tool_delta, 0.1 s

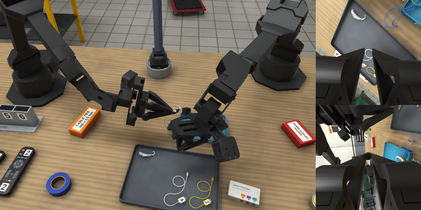R 22 486 470, 97 22 -9, -22 97 -3, 8. L 59 536 380, -34 94 -4, 85 33 42, 14. Camera 633, -1 71 71, 100 1 0

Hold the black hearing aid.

R476474514500500500495 L482507508487498543501
